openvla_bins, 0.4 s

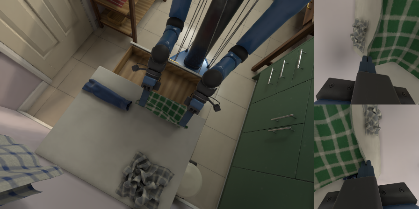R -65 -7 647, -36 90 25, -13 22 -97, 2. L 115 83 635, -48 84 26, 21 -18 96, 2. Base. Camera 1521, 8 -30 -95

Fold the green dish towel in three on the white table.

110 163 130 134 130 127 5 110 163 130 133 130 128 1 128 128 128
